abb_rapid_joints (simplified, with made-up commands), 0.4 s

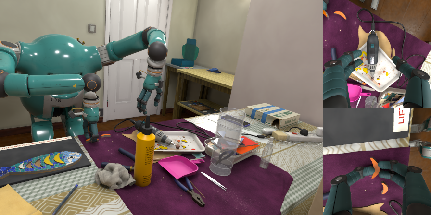R joints 106 35 -66 88 79 -94 -102, 526 6 3, 2 0 -100, -100 6 -2, 7, tips 0 -14 129, 12 10 131, -12 10 131. L joints 143 56 -116 69 -55 91 142, 590 228 145, -18 8 -98, -33 93 13, 69, tips 0 44 145, 12 -43 147, -12 -42 147. Torso joints 335. Base. Camera 1338 -272 450, -76 57 -32, 57 82 11
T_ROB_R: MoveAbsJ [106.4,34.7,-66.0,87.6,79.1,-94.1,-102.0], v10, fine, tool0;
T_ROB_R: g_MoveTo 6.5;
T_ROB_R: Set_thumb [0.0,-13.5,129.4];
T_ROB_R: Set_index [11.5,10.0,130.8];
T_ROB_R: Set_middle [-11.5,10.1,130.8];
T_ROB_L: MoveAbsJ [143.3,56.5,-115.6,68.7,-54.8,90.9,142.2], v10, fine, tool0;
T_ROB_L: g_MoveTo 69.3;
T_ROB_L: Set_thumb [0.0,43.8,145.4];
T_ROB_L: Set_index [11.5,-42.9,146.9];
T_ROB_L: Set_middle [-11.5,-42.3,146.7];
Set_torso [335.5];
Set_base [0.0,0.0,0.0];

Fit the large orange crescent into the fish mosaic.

T_ROB_R: MoveAbsJ [106.7,34.7,-65.7,87.7,79.4,-94.5,-101.6], v10, fine, tool0;
T_ROB_R: g_MoveTo 0.0;
T_ROB_R: Set_thumb [0.0,-9.5,127.5];
T_ROB_R: Set_index [11.5,8.4,129.4];
T_ROB_R: Set_middle [-11.5,6.0,128.8];
T_ROB_L: g_MoveTo 69.5;
T_ROB_L: Set_thumb [0.0,43.4,145.3];
T_ROB_L: Set_index [11.5,-43.3,146.9];
T_ROB_L: Set_middle [-11.5,-42.7,146.7];
Set_base [-0.1,-0.1,0.0];
